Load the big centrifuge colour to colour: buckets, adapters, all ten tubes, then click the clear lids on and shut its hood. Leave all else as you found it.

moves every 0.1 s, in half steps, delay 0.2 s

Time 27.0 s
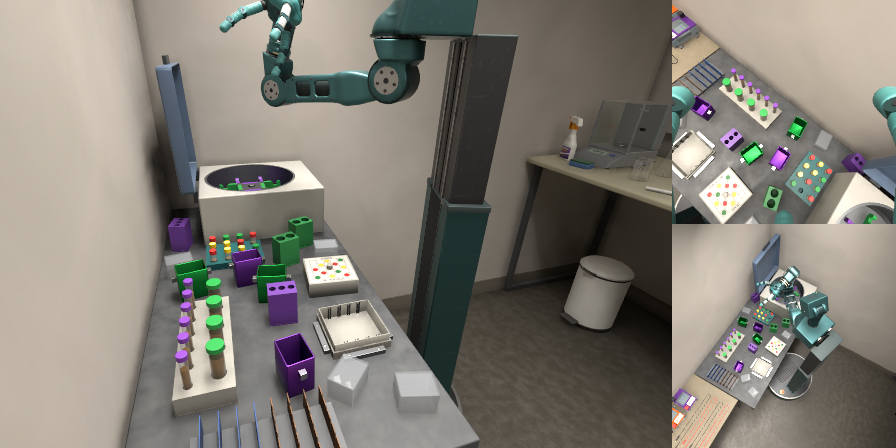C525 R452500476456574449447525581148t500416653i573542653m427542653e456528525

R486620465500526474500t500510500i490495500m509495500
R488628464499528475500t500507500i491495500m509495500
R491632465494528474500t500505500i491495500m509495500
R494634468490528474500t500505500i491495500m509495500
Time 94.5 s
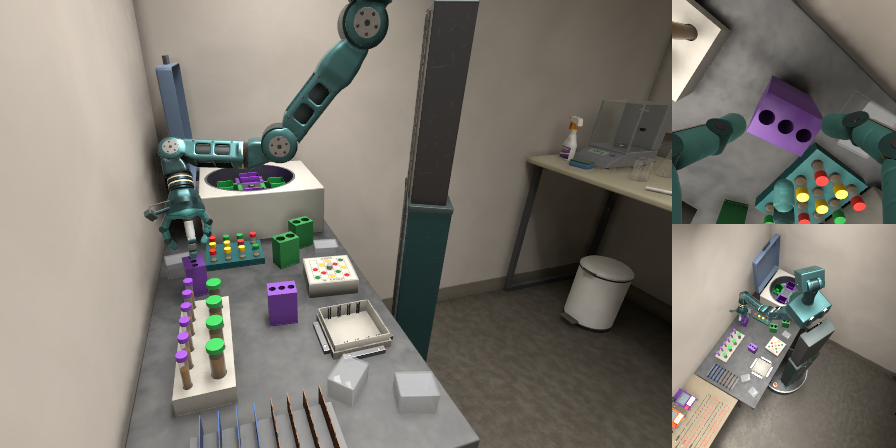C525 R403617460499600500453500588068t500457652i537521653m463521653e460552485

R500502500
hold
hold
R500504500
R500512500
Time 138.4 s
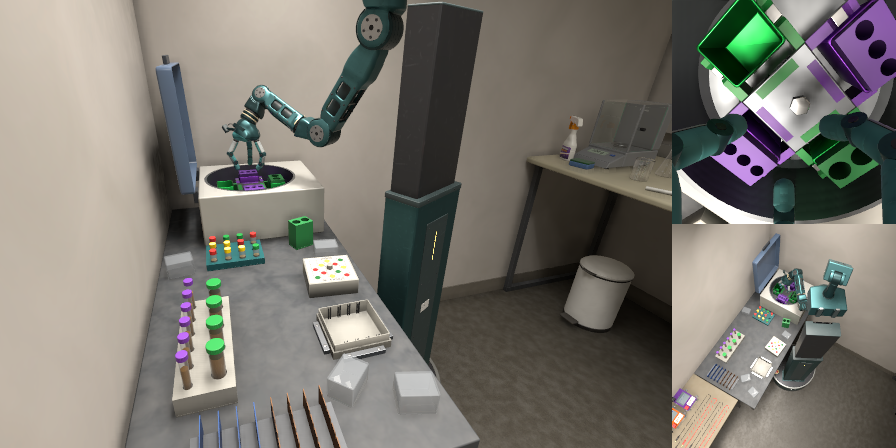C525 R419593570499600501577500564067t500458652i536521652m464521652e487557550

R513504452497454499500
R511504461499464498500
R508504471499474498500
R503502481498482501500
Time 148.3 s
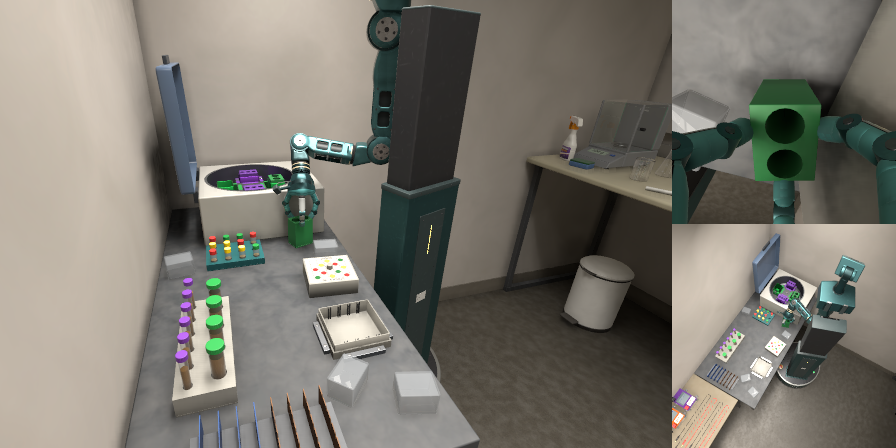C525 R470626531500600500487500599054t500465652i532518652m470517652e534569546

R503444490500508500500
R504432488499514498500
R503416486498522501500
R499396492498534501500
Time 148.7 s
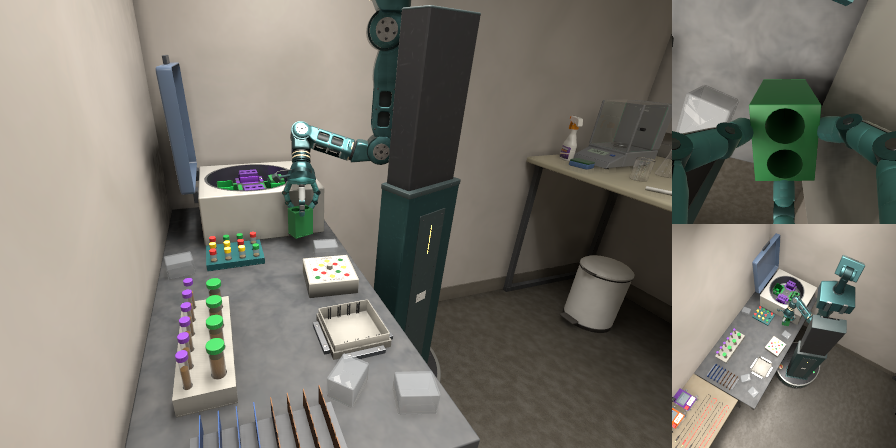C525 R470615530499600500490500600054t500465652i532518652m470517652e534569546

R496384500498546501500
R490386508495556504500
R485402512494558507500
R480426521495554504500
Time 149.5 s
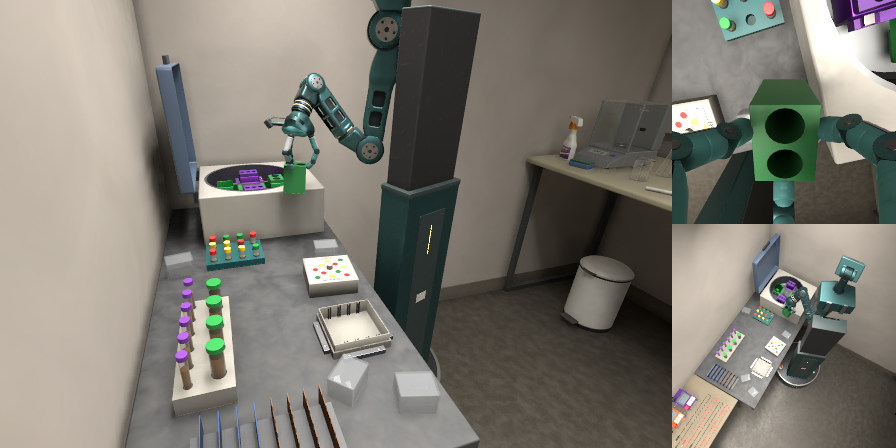C525 R465577534495600496554506584054t500465652i532518652m470517652e523569547

R496498611500562496500i483489494m515492495
R512500624500564496500i483489494m515492495
R525500630500564496500i483489494m515492495
R541500630501564497500i483489494m515492495
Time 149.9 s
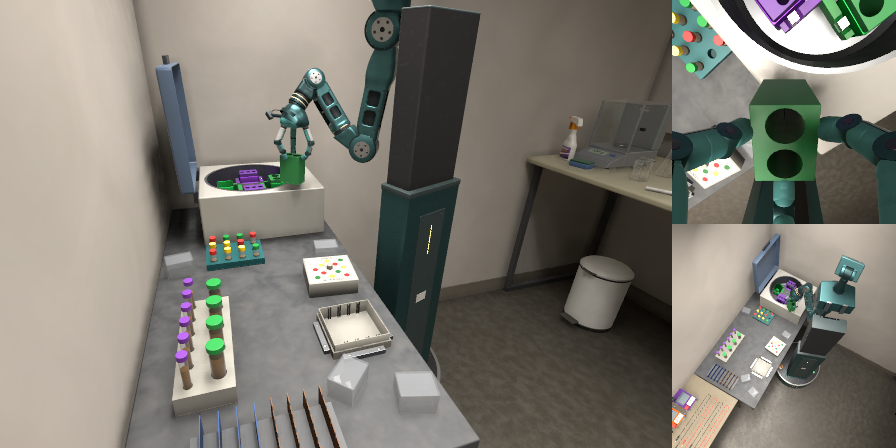C525 R463576550497600497581504559054t500465652i532518652m470517652e521568550

R552502626503562497500i483489494m515492495
R566502618503560497500i484489494m515492495
R578502611501560497500i484489494m515492495
R592504601501560497500i484488494m515492495
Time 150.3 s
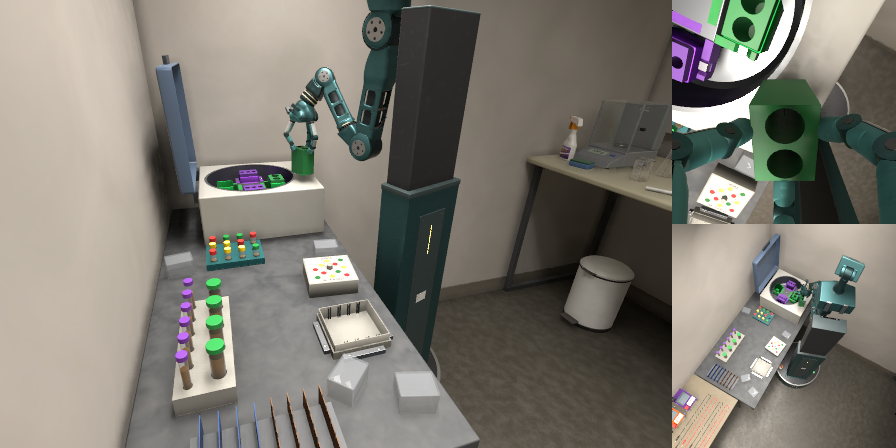C525 R470576577498600497598503517054t500465652i532518652m470517652e522568553

R602506589500560496500i484488494m515492495
R609504580502560495500i484488494m515492495
R615500573502562495500i484488494m515492495
R619494567503562497500i484488494m515492495
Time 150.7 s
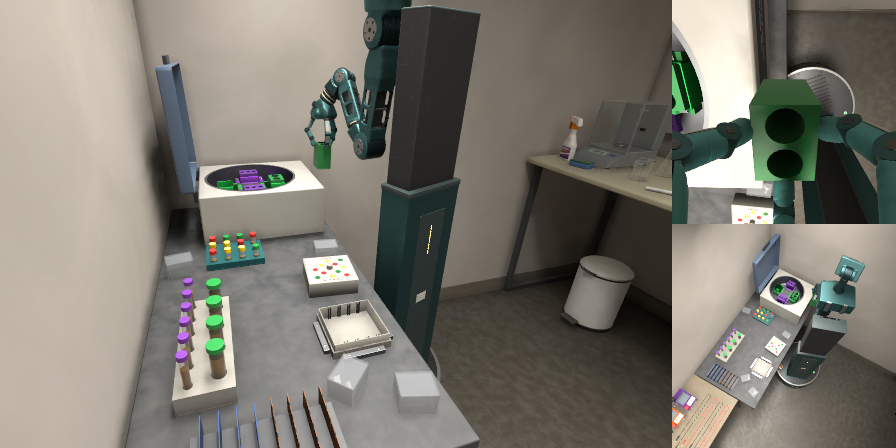C525 R487577598498600497597501474054t500465652i532518652m470517652e526568556

R623490561503564497500i484488494m515492495
R626486551505564496500i484488494m515492495
R626482547505564496500i484488494m515492495
R626478547505564496500i484488494m515493495
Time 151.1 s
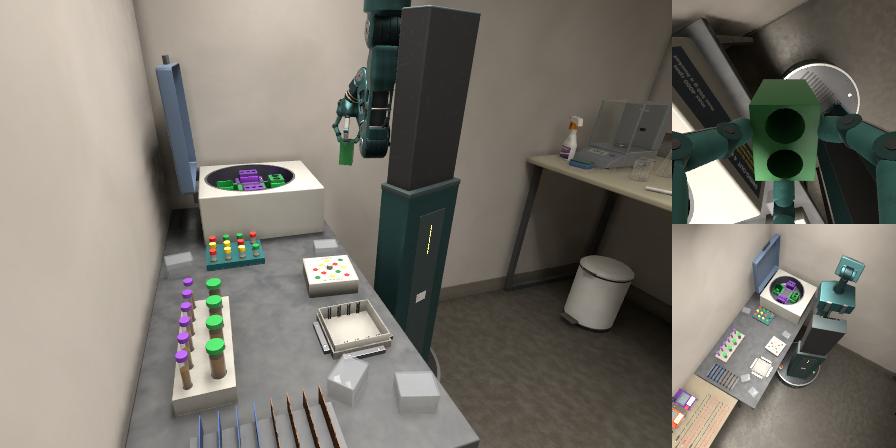C525 R511576612498600499575500434054t500465652i532518652m470517652e530568559

R623476550503560497500i484488494m515493495
R615478551499554498500i484488494m515493495
R604482551497546499500i484488494m515493495
R587486545497538499500i484488493m515493495
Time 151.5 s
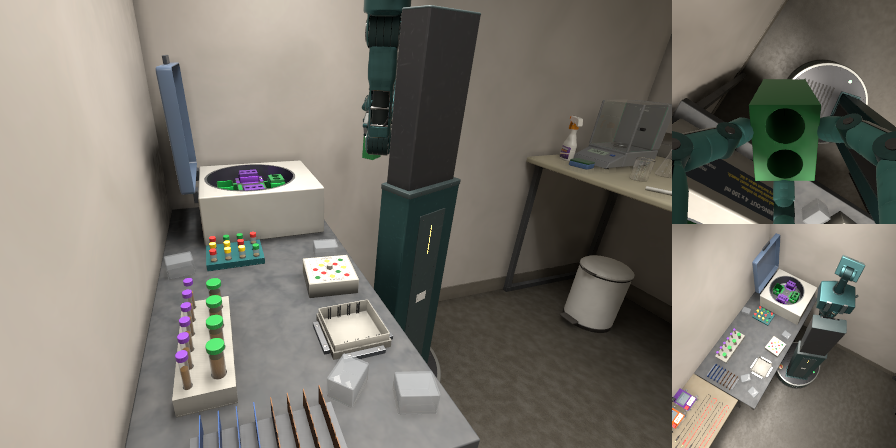C525 R537572623499600501539502408054t500465652i532518652m470517652e535567566

R569490537499530498500i484488493m515493495
R547492527499522498500i484488494m515493495
R530494516501514497500i484488494m515493495
R516496507i484488494m515493495
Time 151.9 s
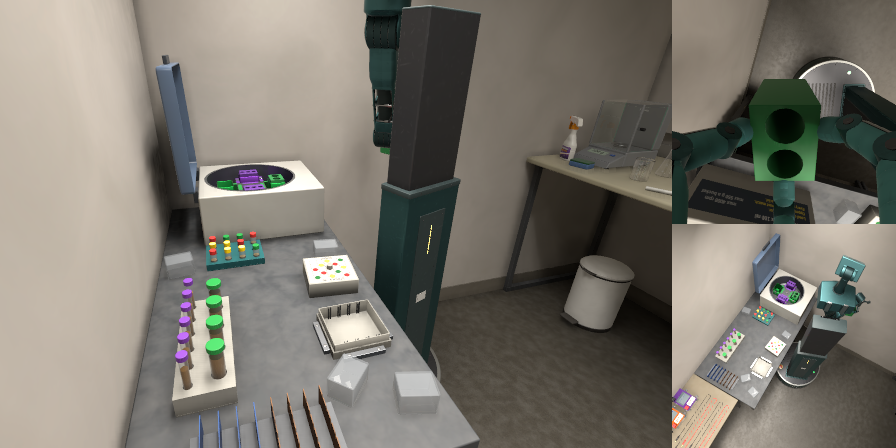C525 R556569632499600500511500401054t500465652i532518652m470517652e543563576

R505498502499502498500i484487494m515493495
Ri484487494m515493495
Ri484487494m515493495
Ri484487494m515493495
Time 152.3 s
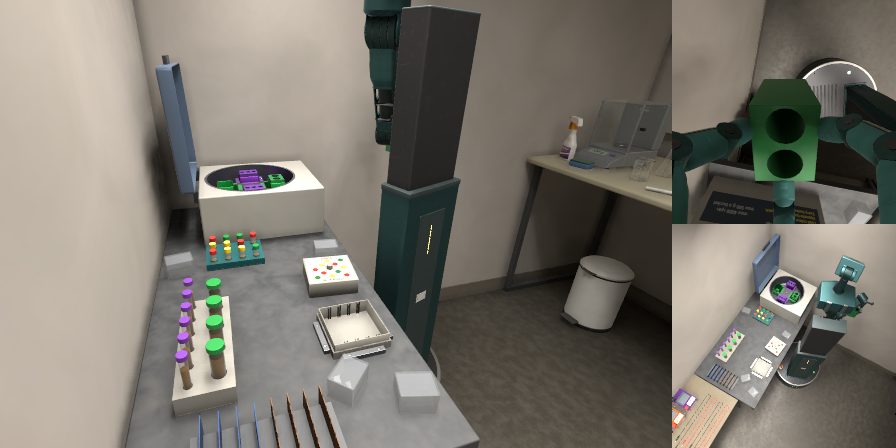C525 R560568634500600500504500400054t500465652i532518652m470517652e544562579

Ri484487494m515493495 B499500504
Ri484487494m515493495 B498500511
Ri484487494m515493495 B497500520
Ri484487494m515493495 B496500529
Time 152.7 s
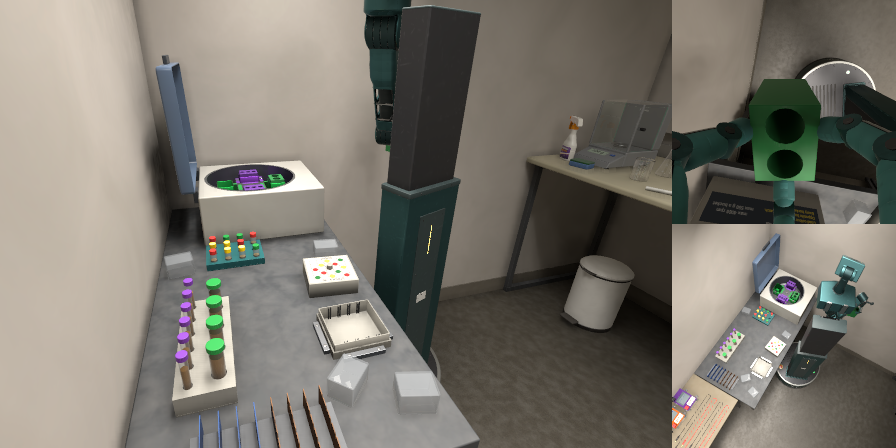C525 R559568635500600499505499400054t500465652i532518652m470517652e544561579

R497500499i484487493m515493495 B494500537
Ri484487493m515493495 B493500545
Ri484487493m515493495 B491500552
Ri484487493m515493495 B491499558
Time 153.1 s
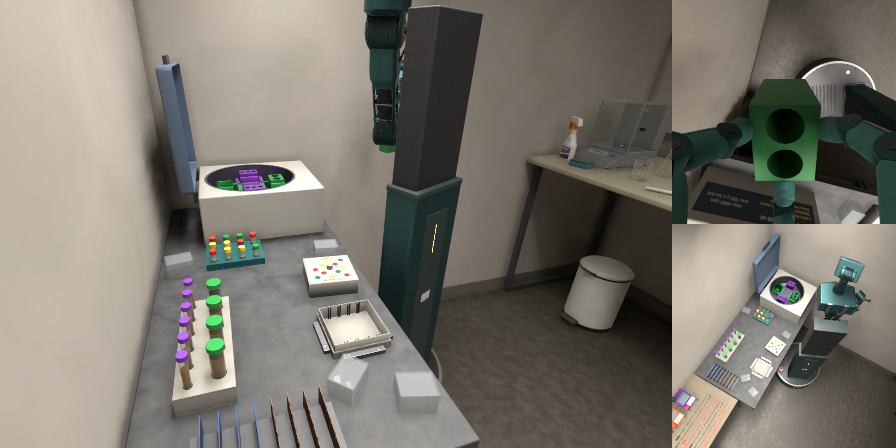C525 R551569634500600499513499401054t500465652i532518652m470517652e542562577

Ri484487493m515493495 B489499564
R500498500i484487493m515493495 B489499569
Ri484487493m515493495 B488499574
R499498498i484487493m514493495 B488499578
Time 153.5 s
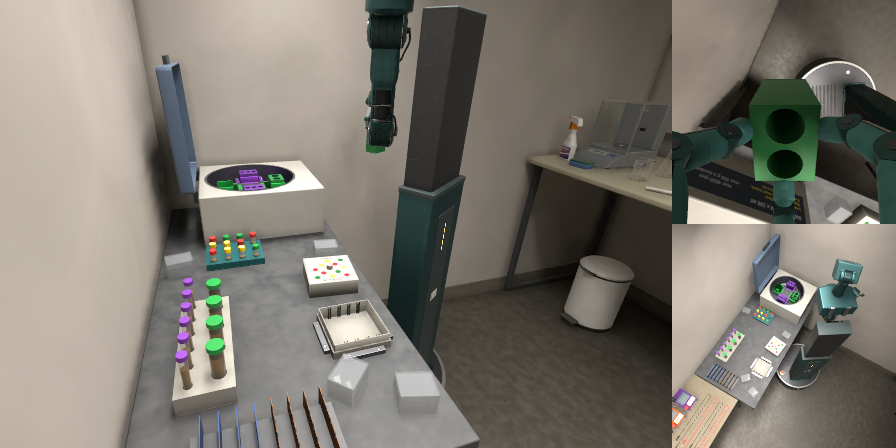C525 R536568631500600499530499405054t500465652i532518652m470517652e537562574

Ri484487493m514493495 B487499582
Ri484487493m514493495 B486499584
Ri484487493m514493495 B485499586
Ri484487493m514493495 B485499587
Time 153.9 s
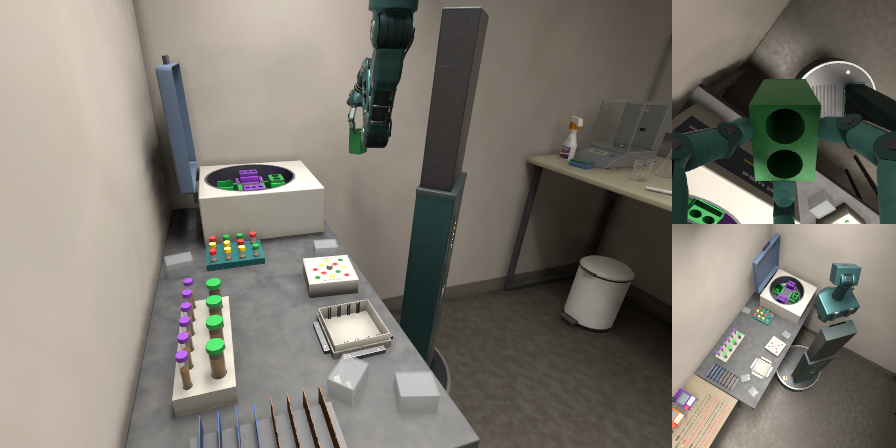C525 R517568623500600499551499414054t500465652i532518652m470517652e531562567

Ri484487493m514493495 B486499588
Ri484486493m514493495 B487499587
R498500501i484486493m514493495 B487499585
Ri484486493m514493495 B487499582
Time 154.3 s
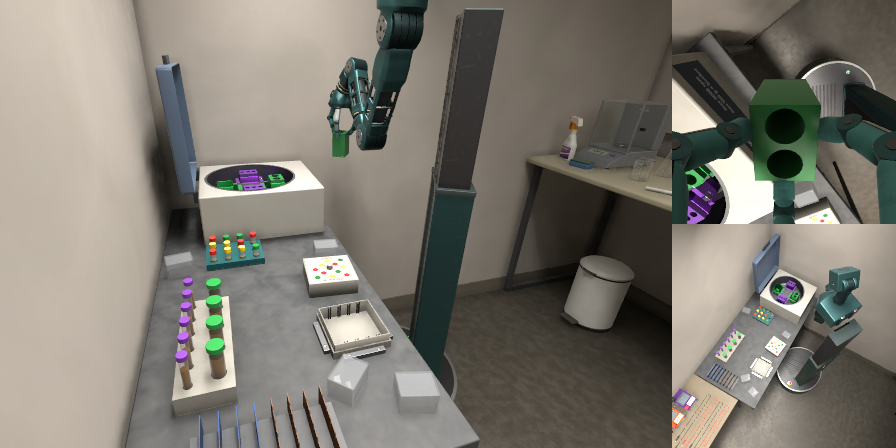C525 R499568609500600499571499430054t500465652i532518652m470517652e527562559

Ri484486493m514493495 B487499579
Ri484486493m514493495 B487499575
Ri484486493m514493495 B488499571
Ri484486493m514493495 B489499566
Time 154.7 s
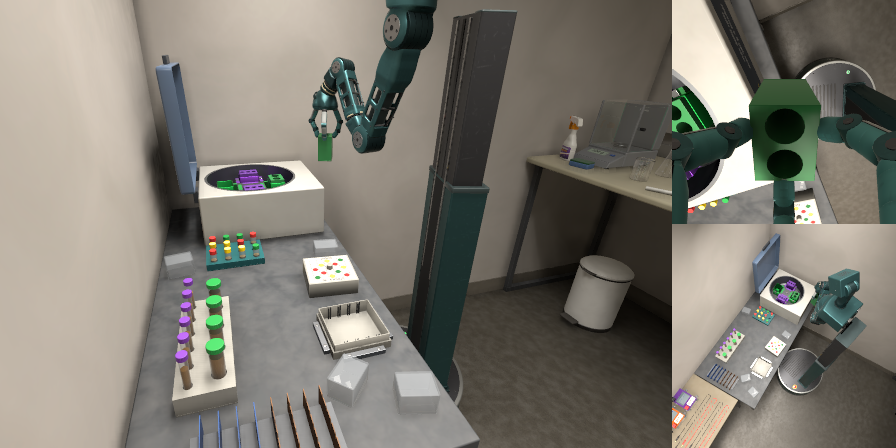C525 R486568593501600500586499448054t500465652i532518652m470517652e524562550

Ri484486493m514493495 B491499559
Ri484486493m514493495 B492499552
Ri484486493m514493495 B493499545
R501498502i484486493m514493495 B494499538
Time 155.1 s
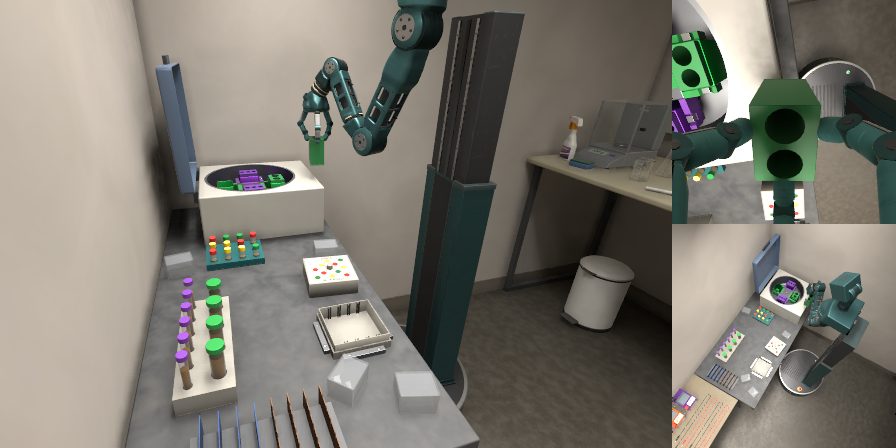C525 R479568578501600500594499465054t500465652i532518652m470517652e524562543

Ri484486493m514494495 B495499530
Ri484486493m514494495 B496500521
Ri484486493m514494495 B498500513
R501500502i484486493m514494495 B500500505
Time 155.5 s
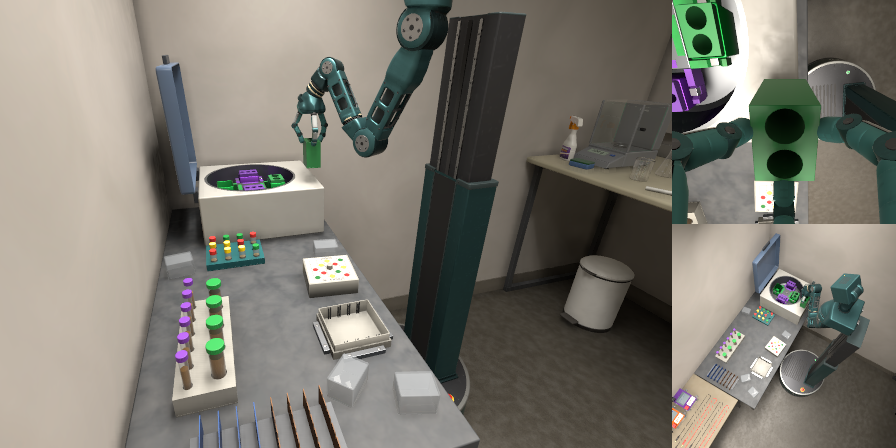C525 R476568569501600500597499475054t500465652i532518652m470517652e525562538

Ri484486493m514494495 B509500502
Ri484486493m514494495 B523500502
Ri484486494m514494496 B539500504
Ri484486494m513494496 B550500506
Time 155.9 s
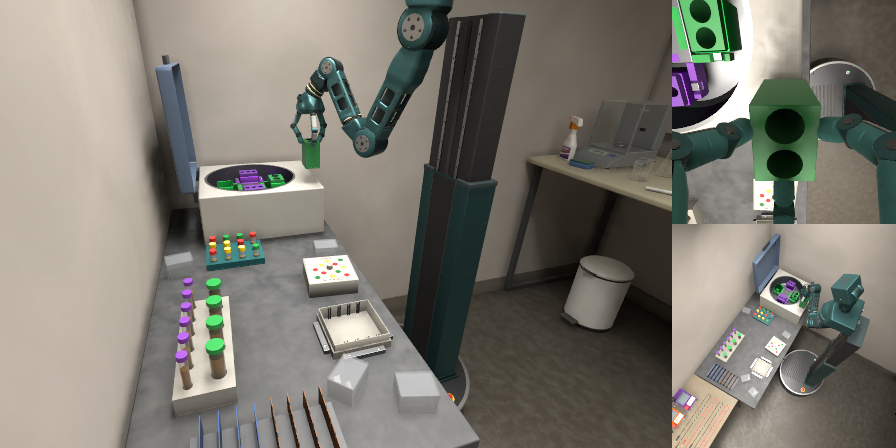C525 R474568568500600500597500476054t500465652i532518652m470517652e524562538

Ri484486493m513494496 B558500507
Ri484486493m513494496 B562500507
Ri484486493m513494496 B560500506
Ri484486493m513494496 B554500505
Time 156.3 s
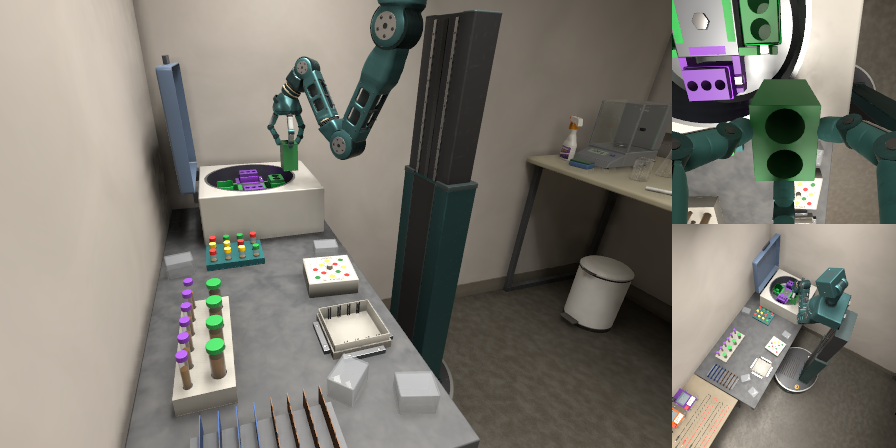C525 R453568559501600500597499477054t500465652i532518652m470517652e506562530

Ri484486493m513494496 B543500504
Ri484486493m513494496 B530500503
Rt501514496i484486493m513494496 B514500502
Rt501514496i484485493m513494496
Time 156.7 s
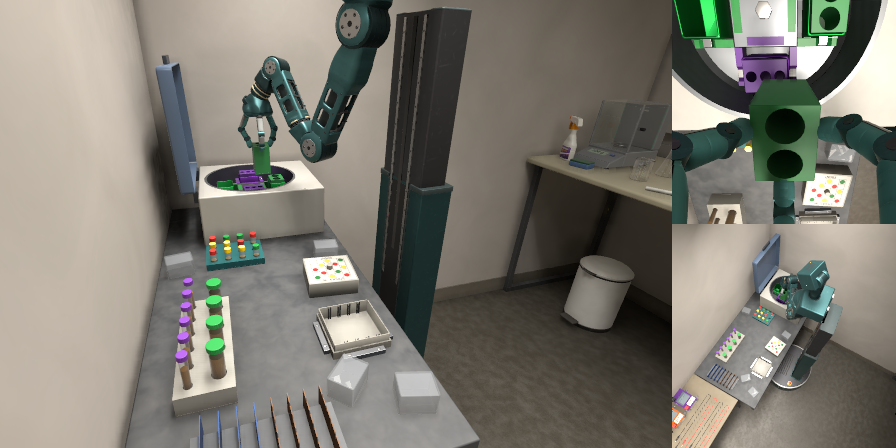C525 R433569549501600500598499478054t500465652i532518652m470517652e485562521

Ri484486493m513494496
Rt501514496i484486493m513494496
Rt501514496i484485493m513494496
Rt501514496i484485493m513494496
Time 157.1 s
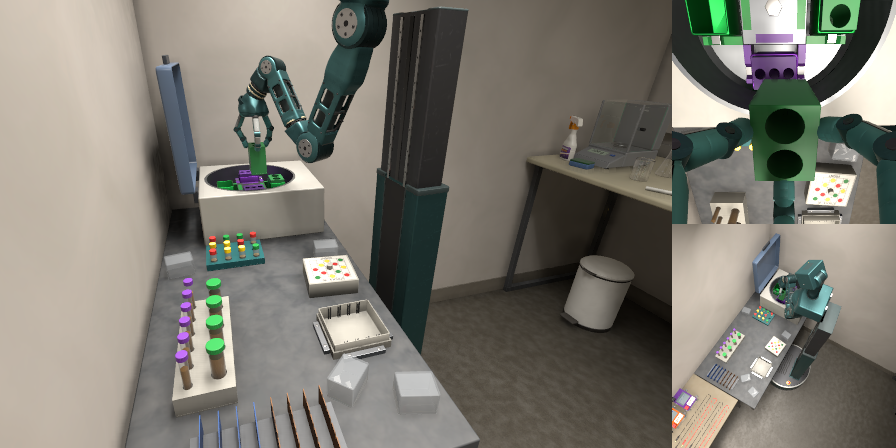C525 R432568548500600500598500479054t500465652i532518652m470517652e482562519

Rt501514496i484485493m513494496
Rt501514496i484485493m513494496
Rt501514496i484485493m513494496
Rt501514496i484485493m513494496
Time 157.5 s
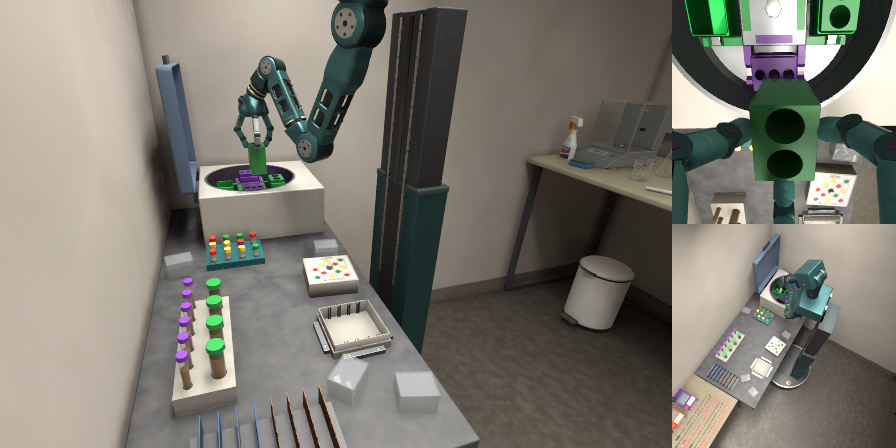C525 R431569548501600500598499479054t500465652i532518652m470517652e482562519

Rt501514496i484485493m513494496
R496500501t501514496i484485493m513494496
R487502505t501514496i484485493m513494496
R475502514t501514496i484485493m513494496
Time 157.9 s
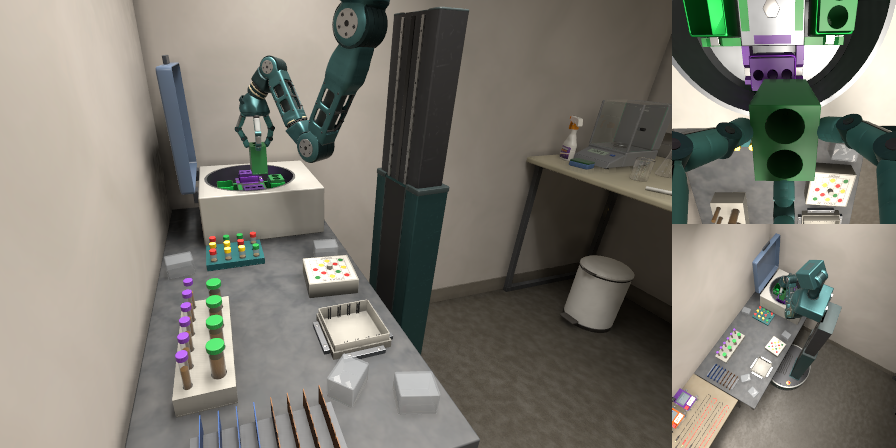C525 R432568548501600500598499479054t500465652i532518652m470517652e482562519

R463502521t501514496i484485493m513494496
R450504531t501514496i484485493m513494496
R434510539t501514496i484485493m513494496
R421514546t501514496i484485493m513494496
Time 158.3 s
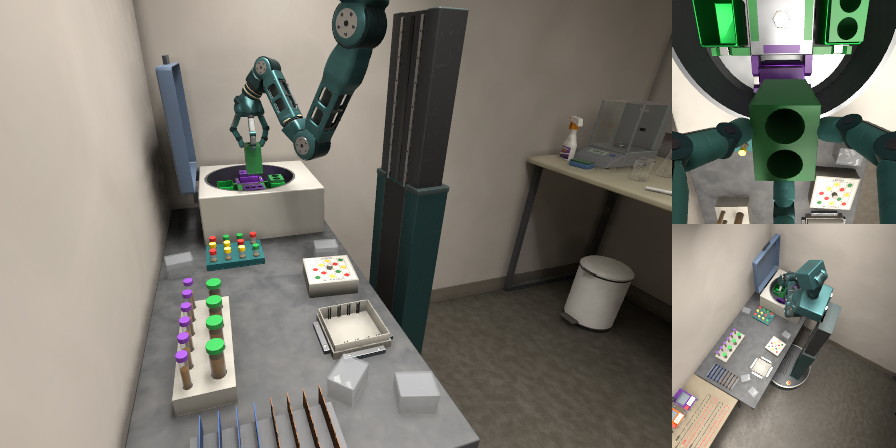C525 R426569552501600500598499479054t500465652i532518652m470517652e479560521

R411518552501498502500t501514496i484485493m513494496
R411522552t501514496i484485493m512494496
R420528547t501514496i484485493m512494496
R436534538t501514496i484485493m512494496
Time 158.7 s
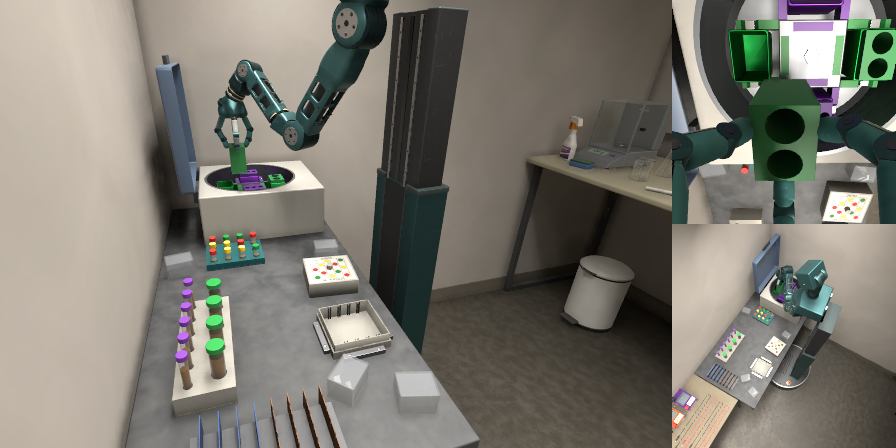C525 R407573563501600499598499480054t500465652i532518652m470517652e468552527

R455540527t501514496i484485493m512494496
R474542515t501514496i484485493m512494496
R488536507t501514496i484485493m512494496
R497524503t501514496i484485493m512495496
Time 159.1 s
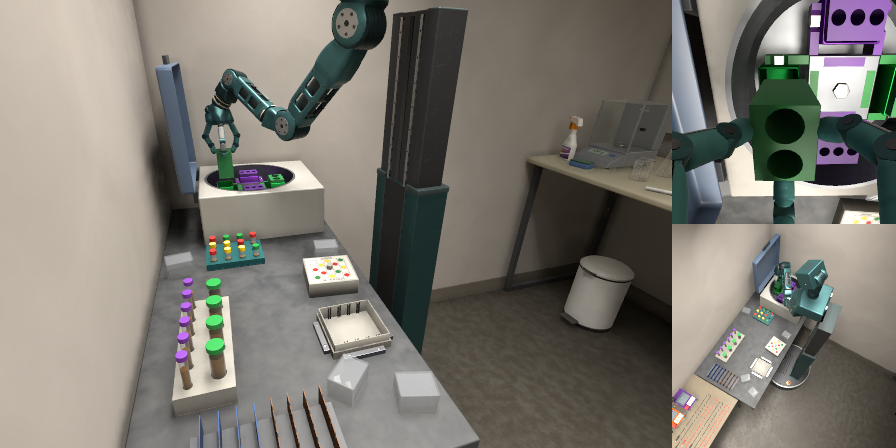C525 R397580568501600499598499480054t500465652i532518652m470517652e464548530

Rt501514496i484485493m512495496
R502502499t501514496i484485493m512495496
Rt501514496i484485493m512495496
Rt501514496i485485493m512495496
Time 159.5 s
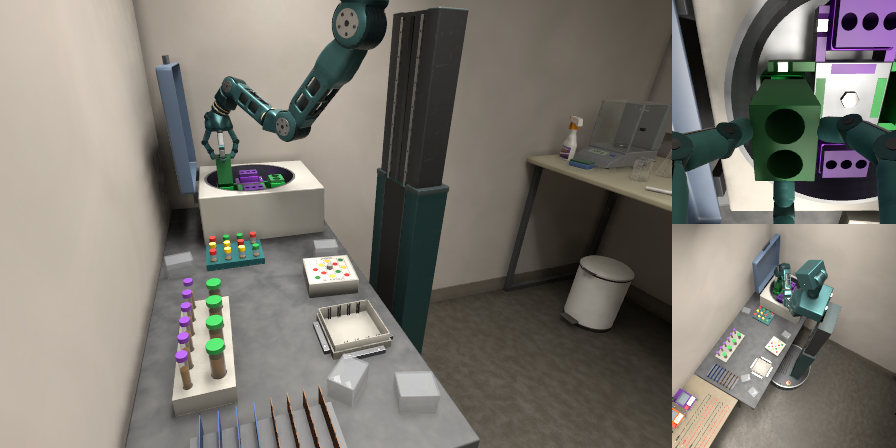C525 R396585569500600500598500480054t500465652i532518652m470517652e464549530

R500500500t501514496i485485493m512495496
R499506498500498500500t501514496i485485493m512495496
R497510499t501514496i485485493m512495496
R499512498t501514496i485485493m512495496
R499512498t501514496i485485493m512495496
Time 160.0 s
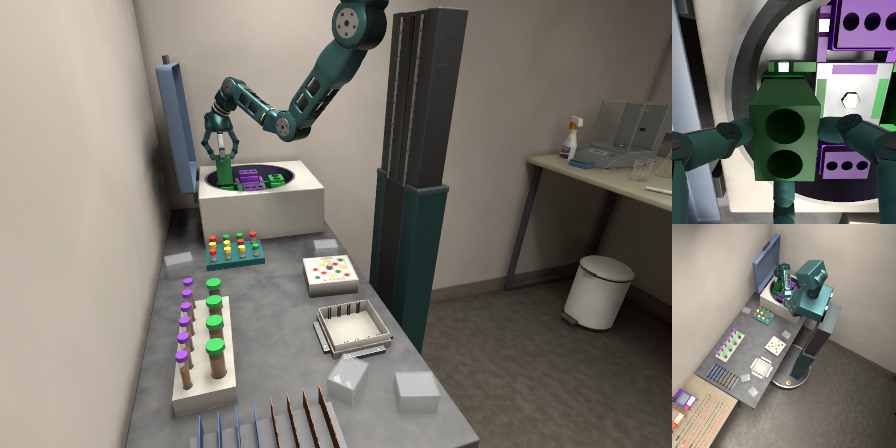C525 R396586569500600500598500480054t500465652i532518652m470517652e464549530

R502516499t501514496i485485494m512495497
R500520500501500502500t501514496i485485494m512495497
R500528500t501514496i485485493m512495496
R502536499t501514496i485485493m512495496
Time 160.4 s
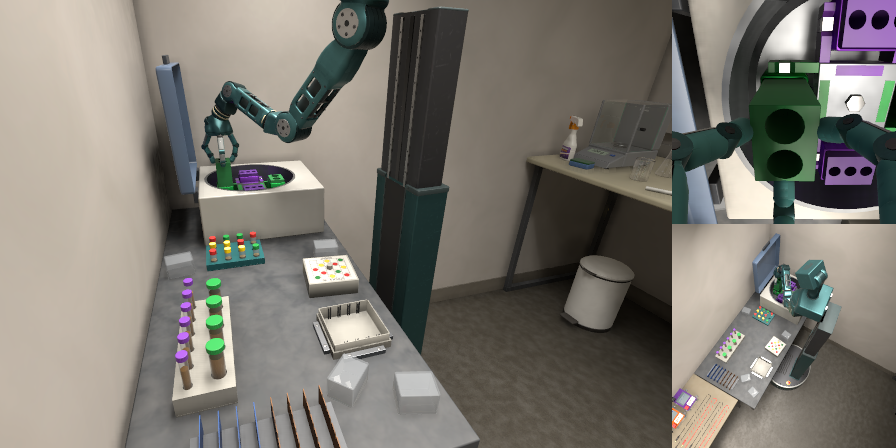C525 R396589569500600500598500480054t500465652i532518652m470517652e465550529

R502544499t501514496i485485493m512495496
R500550500t501514496i485485493m512495496
R500550500t501514496i485484493m512495496
R500544500t501514496i485485493m512495496
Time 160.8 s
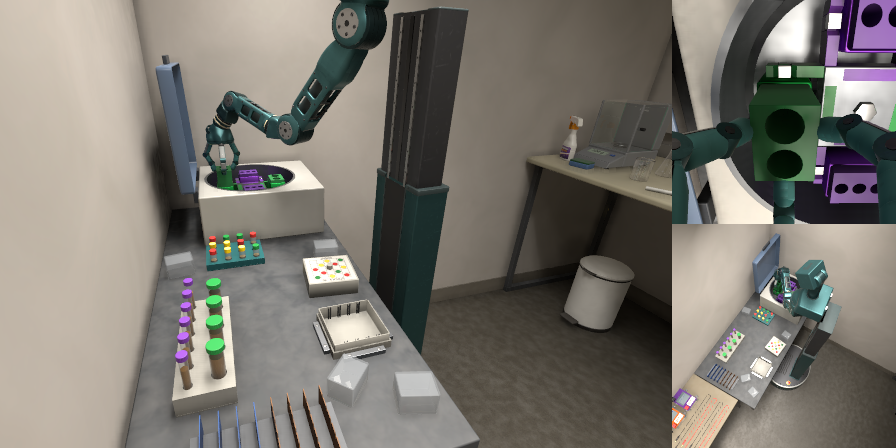C525 R396598569500600500598500480054t500465652i532518652m470517652e467551528

R500536500t501514496i485485494m512495497
R500526500t501514496i485485494m512495497
R501518497t501514496i485484493m512495496
R501512497t501514496i485484493m512495496
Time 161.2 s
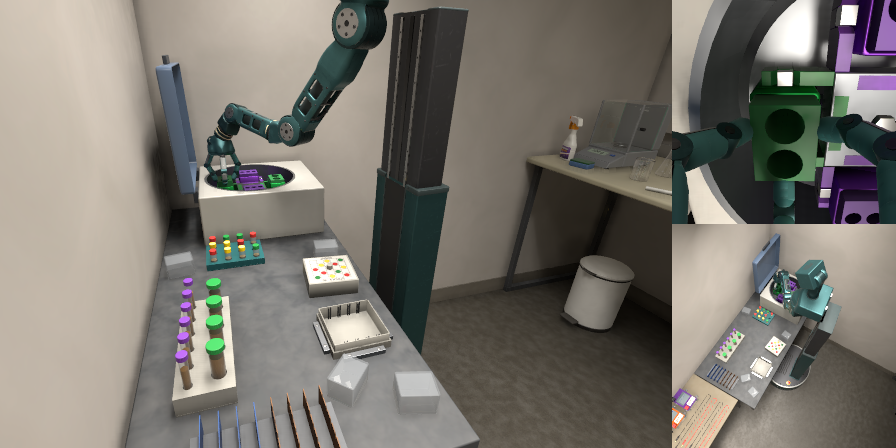C525 R396606569500600500598500480054t500465652i532518652m470517652e467552527

Rt501514496i486485494m512495496
Rt501514496i486485494m512495496
R500504500t501514496i486485494m512495496
Rt501514496i486485494m512495497
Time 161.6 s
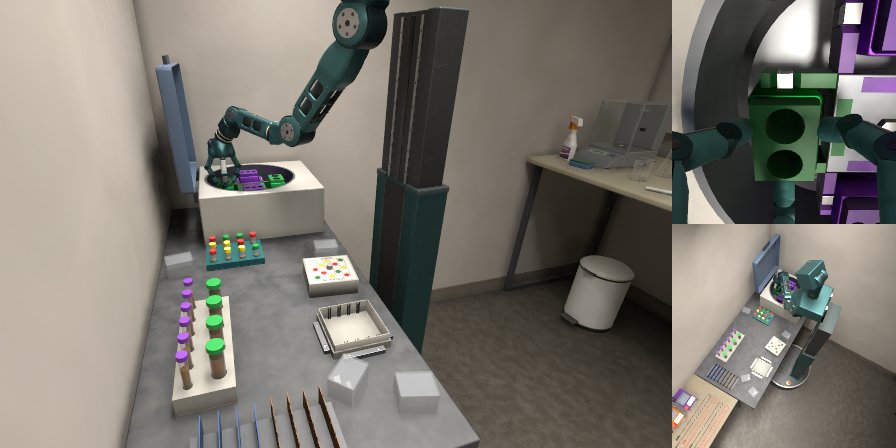C525 R396607569499600500598501480054t500465652i532518652m470517652e467552527

Rt501514496i486485494m512495497
Rt501514496i486485494m512495497
Rt501514496i486485494m512495496
Rt501514496i486485494m512495496
R500500500500500500500t501514496i486485494m512495496
Rt501514496i486485494m512495496
Rt501514496i486485494m512495496
R500500500t501514496i486485494m512495497
Rt501514496i486485494m512495497
Rt501514496i486484494m512495496
Rt501514496i486484494m512495496
Rt501514496i486484494m512495496
Rt501512497i487489495m510496497
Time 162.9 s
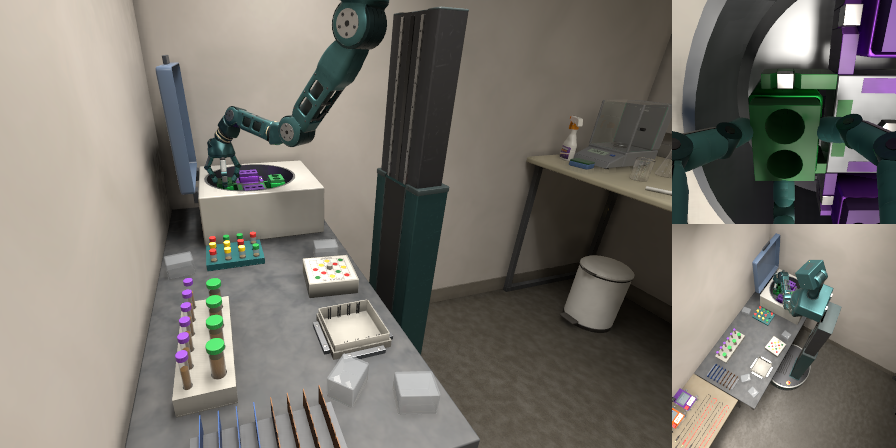C525 R396607569499600501598501480054t500465652i532518652m470517652e467552527

Rt500505499i495494499m504498499
Rt500499500i501500500m499500500
hold
Rt500499500i501501500m499501500
Rt500498500i502501500m498501500
Rt500495500i504502500m496502500
Rt500495500i504503500m496503500
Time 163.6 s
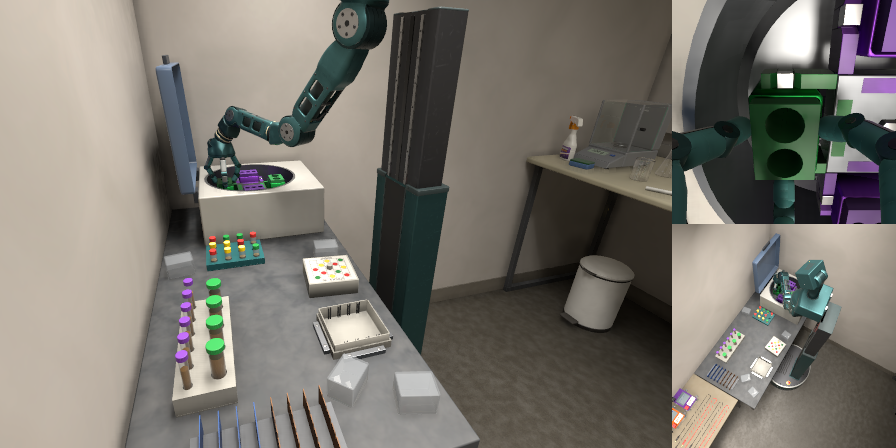C525 R396607569499600501598501480058t500463653i533519652m468518652e467552527

Ri502501500
Rm498501500
hold
R500492500
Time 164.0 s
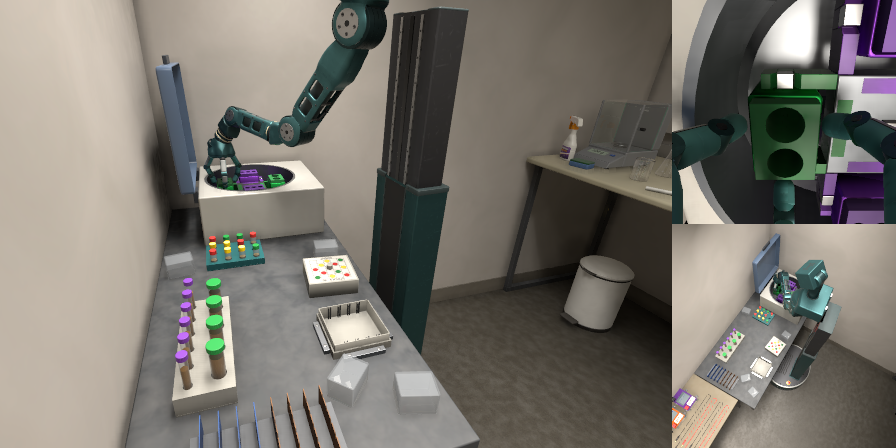C525 R396607569499600500598501480068t500458653i537521652m464521652e467552527

R501480497497500499500
R502462495497498499500
R503446492t500502500i499499501m501499501
R506442478500492500500t500507500i494497501m506497501
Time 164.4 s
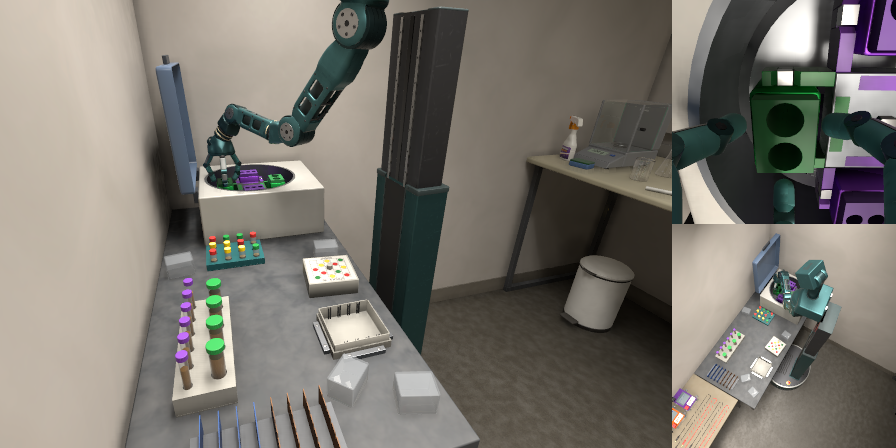C525 R396605568500600499598500480068t500458653i537521652m464521652e467552527

R511450457500486500500t500512500i490494500m510494500
R520466430500478500500t500511500i489494500m510494500
R525478406500472500500t500504499i495497499m505497499
R532490386500464500500t500501500i499499500m501499500
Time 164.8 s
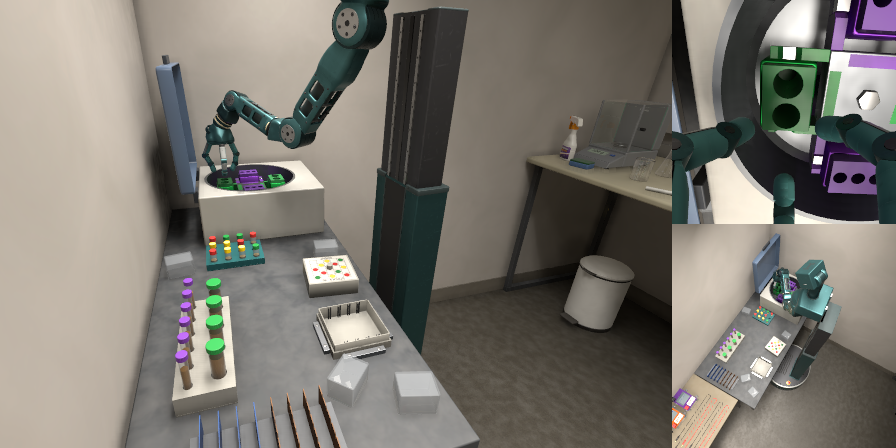C525 R398593560499600500599501490048t500469653i529516653m472516653e469554524

R536498372500460500500t500502499i498499499m502499499
R538504367500458500500t500507498i492495497m508495497
R535506366499458498500t500499500i499500500m501500500
R534508364497458499500t500503500i495497499m505497499
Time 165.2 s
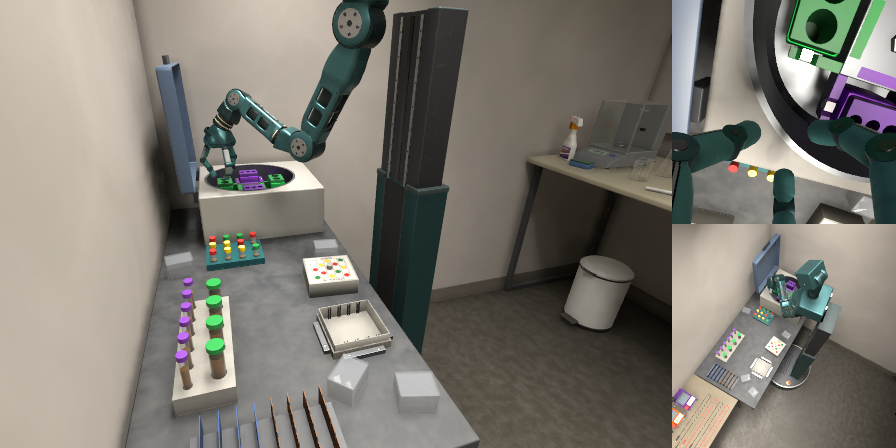C525 R405592539499600500599501513042t500471652i526515652m475515652e476560515

R533510365497458499500t500498502i502501502m497502502
R532510363497456499500t500502500i497498500m503498500
R528510364498456501500t500498500i503501501m497502501
R526510363500456500500t500499500
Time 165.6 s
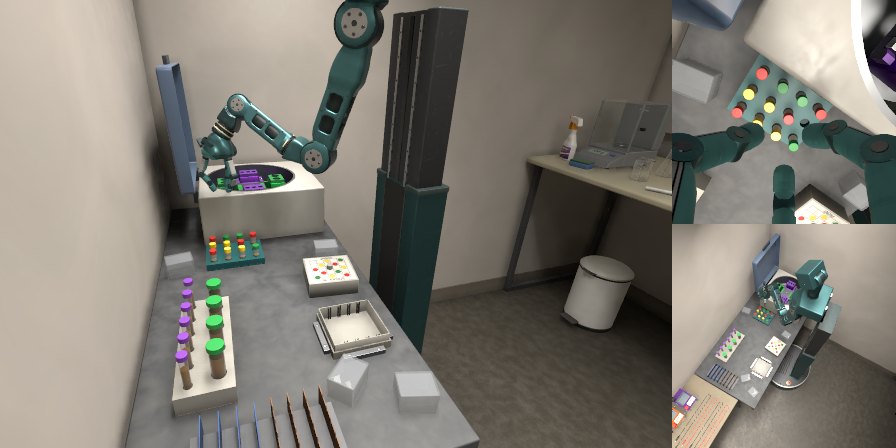C525 R412594511499600500591501542036t500473652i523513652m478513652e485565505

R524510364499456498500
R521510363497456499500
R522512365497456499500
R521512363497456499500
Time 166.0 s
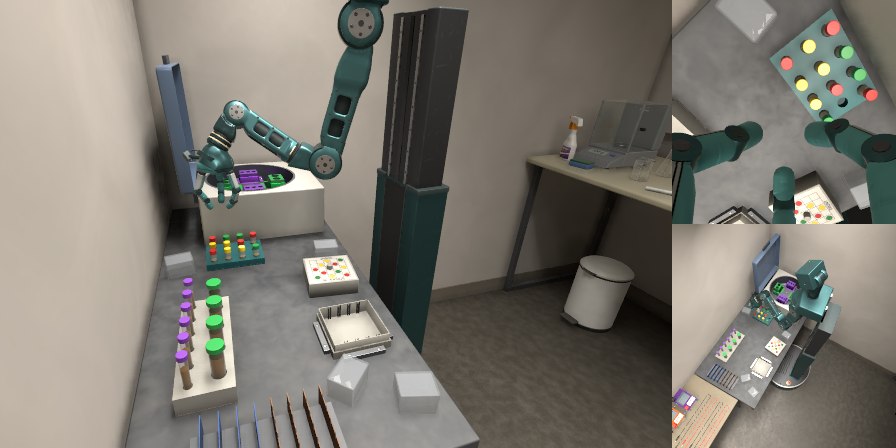C525 R418596479499600500570500571040t500472652i524514652m476514652e490567496

R521512363497456499500
R519516363497458499500
R519518368499458498500
R516526382500462500500
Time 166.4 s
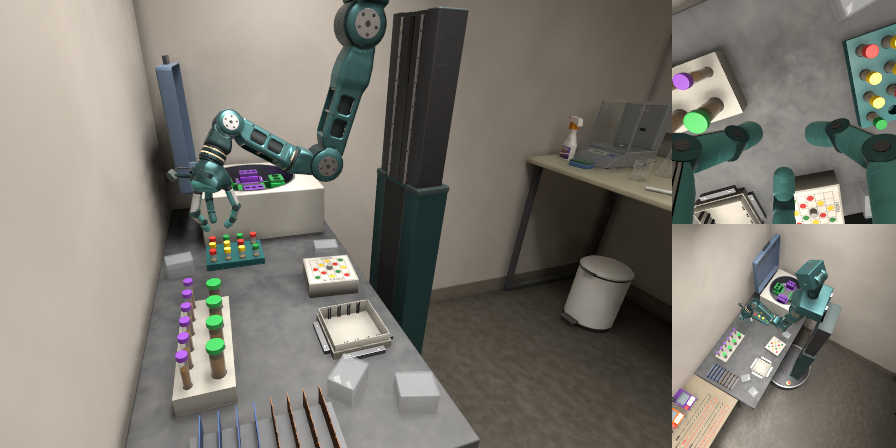C525 R423598454500600500548500588040t500472652i524514652m476514652e489566491

R515534402498470501500
R510546432497480499500
R504554455497486499500
R502550478
